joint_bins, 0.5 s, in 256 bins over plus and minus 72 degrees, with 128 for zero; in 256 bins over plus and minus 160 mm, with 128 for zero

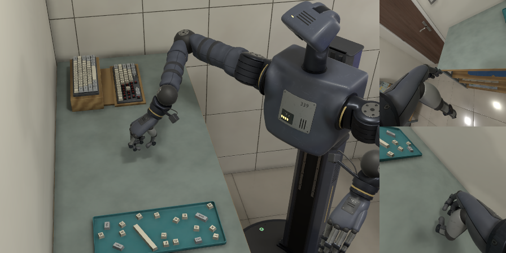R joints 115 98 -127 130 45 -65 67, 416 -423 58, 0 0 -100, 92 -38 0, 9, tips 18 30 106, 18 64 108, 6 44 74, -10 40 66, -21 39 60. L joints 78 83 -58 125 77 -80 41, 460 351 224, 0 0 -100, -100 0 0, 96, tips 15 12 123, 21 -106 124, 4 -106 125, -13 -107 122, -28 -104 102. Torso joints 680. Base. Camera 1396 694 1284, -59 -54 -61, -68 74 1

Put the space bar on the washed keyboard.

111 81 140 113 130 128 156 23 128 128 128 128 128 128 128 128 128 128 128 128 128 128 128 127 128 128 128 128 129 128 255 128 128 128 128 128 128 128 128 128 128 128 128 128 128 128 130 128 128 128
